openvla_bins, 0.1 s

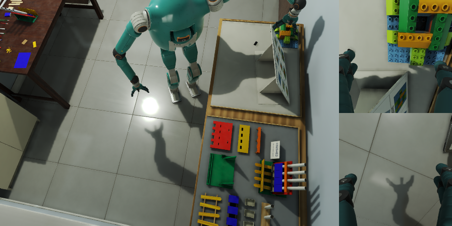R -264 -179 2270, 10 41 91, 96 -29 3, 126, tips 0 -75 146, 12 74 147, -12 74 147. L 770 -555 1710, 1 39 92, 98 18 -8, 126, tips 0 75 146, 12 -74 147, -12 -73 147. Base. Camera 2304, -10 -40 -91

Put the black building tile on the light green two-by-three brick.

128 128 128 128 128 128 255 128 128 128 128 128 128 128 128 128 124 128 130 129 131 134 246 128 123 128 128 133 128 128 133 128 128 128 128
